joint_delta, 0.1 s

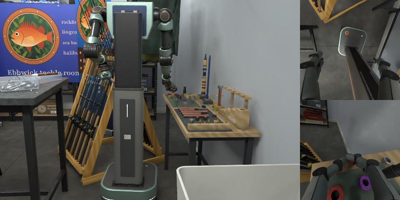R joints 10 3 47 89 15 -6, 591 -333 42, 81 -30 -51, -17 -94 28, 7, tips 0 -15 145, 12 -2 143, -12 21 147. L joints -46 0 126 12 -86 97, 146 191 114, -10 -20 -97, 15 -97 19, 126, tips 0 75 145, 12 -74 147, -12 -74 147. Torso joints 905. Base. Camera -1852 -230 496, 97 4 -22, 5 -100 1

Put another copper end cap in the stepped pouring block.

R446501598618540397493t500510496i500500500m500485495 B500500500
